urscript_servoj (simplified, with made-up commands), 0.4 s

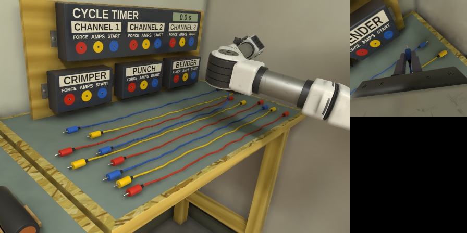R joints 4 94 86 96 128 66 -63, 688 -539 102, 54 -54 -65, -71 -70 -1, 15. Torso joints 627. Base. Camera 474 673 378, 29 -88 -38, -93 -35 9
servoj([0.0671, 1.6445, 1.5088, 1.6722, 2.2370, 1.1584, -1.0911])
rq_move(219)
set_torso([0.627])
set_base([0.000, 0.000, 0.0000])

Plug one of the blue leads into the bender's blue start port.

servoj([0.1708, 1.6411, 1.5553, 1.5313, 2.3418, 1.3274, -1.3143])
rq_move(255)
